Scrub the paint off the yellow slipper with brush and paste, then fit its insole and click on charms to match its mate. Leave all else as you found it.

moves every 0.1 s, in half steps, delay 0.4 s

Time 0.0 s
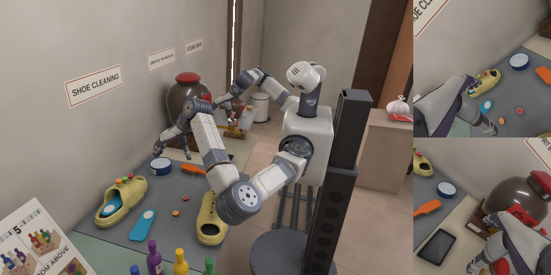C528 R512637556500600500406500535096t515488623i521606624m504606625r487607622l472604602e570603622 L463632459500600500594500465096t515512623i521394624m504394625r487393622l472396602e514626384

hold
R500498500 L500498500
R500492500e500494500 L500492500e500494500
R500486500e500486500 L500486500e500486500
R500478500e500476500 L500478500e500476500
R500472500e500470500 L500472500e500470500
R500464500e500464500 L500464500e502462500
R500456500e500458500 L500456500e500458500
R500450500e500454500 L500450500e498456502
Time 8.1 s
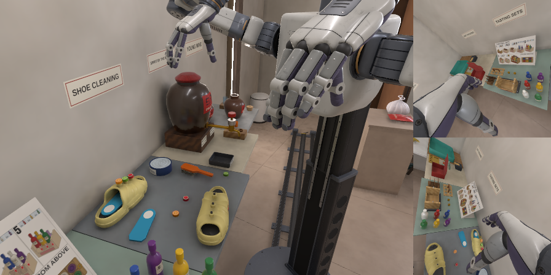C528 R486542430500600500413500452096t515488623i521606624m504606625r487607622l472604602e473508517 L528537329500600500587500548096t515512623i521394624m504394625r487393622l472396602e617531320

E497501
E480504
E450511
E416519
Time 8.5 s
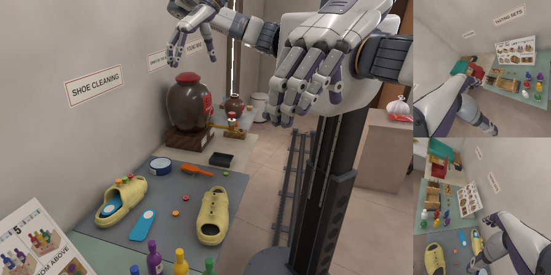C528 R486542430500600500412500452096t515488623i521606624m504606625r487607622l472604602e473508517 L527537330500600500588500548096t515512623i521394624m504394625r487393622l472396602e617531320

E387525
E373528
E375528
E393524
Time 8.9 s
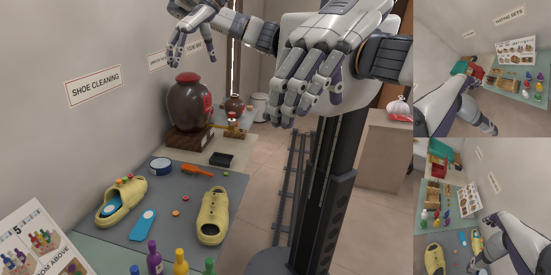C528 R486542430500600500412500452096t515488623i521606624m504606625r487607622l472604602e473508517 L527537330500600500588500548096t515512623i521394624m504394625r487393622l472396602e617531320

E426517
hold
hold
hold
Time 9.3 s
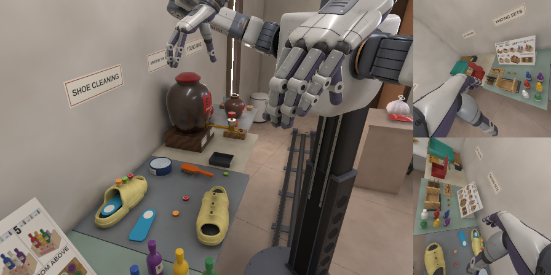C528 R486542430500600500412500452096t515488623i521606624m504606625r487607622l472604602e473508517 L527537330500600500588500548096t515512623i521394624m504394625r487393622l472396602e617531320

hold
hold
hold
hold
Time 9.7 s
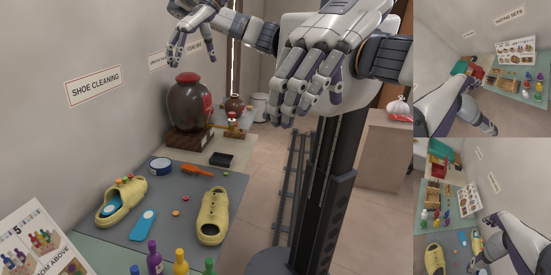C528 R486542430500600500412500452096t515488623i521606624m504606625r487607622l472604602e473508517 L527537330500600500588500548096t515512623i521394624m504394625r487393622l472396602e617531320

hold
R502502500500500498500
R506508498498500494500
R510512496498500490500
R514516494496500484500
R518520492496500480500
R522524492494500476500e490532500
R526528492494500472500e488538500
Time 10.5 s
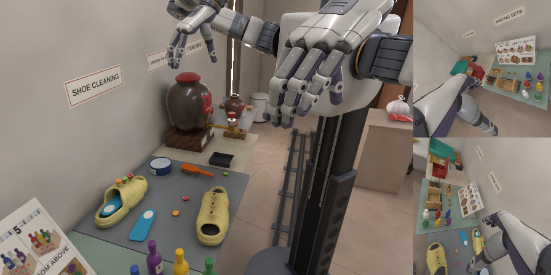C528 R487543430504600499412503452096t515488623i521606624m504606625r487607622l472604602e473509517 L527537330500600500588500548096t515512623i521394624m504394625r487393622l472396602e617531320

R530528490492500468500e488542502
R536530490492502464500e490542504
R540530490490504458500e492548504
R544528490492504454500e490554506
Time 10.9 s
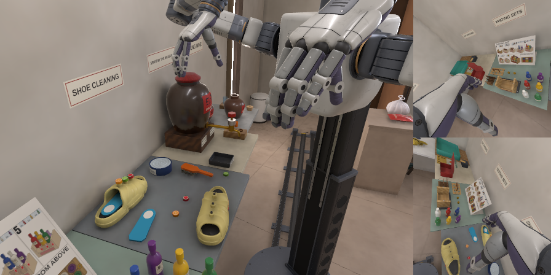C528 R492548428519598496414515451096t515488623i521606624m504606625r487607622l472604602e471515517 L527537330500600500588500548096t515512623i521394624m504394625r487393622l472396602e617531320

R546524490490506450500e492558510
R548520490490508446500e494562512
R548516492492510442500e496568514
R548510492492512438500e500566512
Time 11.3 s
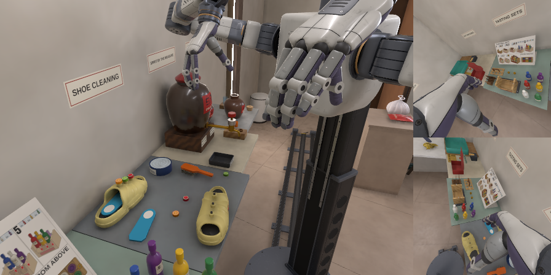C528 R499552426541591490418531452096t515488623i521606624m504606625r487607622l472604602e470521518 L527537330500600500588500548096t515512623i521394624m504394625r487393622l472396602e617531320

R546504492494514434500e502572518
R542496492494518432500e506574522
R536490494496520428500e512576520
R528484494496522424500e518576524
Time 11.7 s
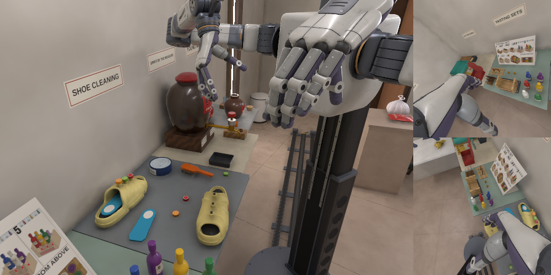C528 R511555423574565481435560453096t515488623i521606624m504606625r487607622l472604602e468537520 L527537330500600500588500548096t515512623i521394624m504394625r487393622l472396602e617531320

R518482496498522422500e522576530
R506478496500524420500e526576532
R494476498504526418500e530570534
R480476498506528416500e536570538
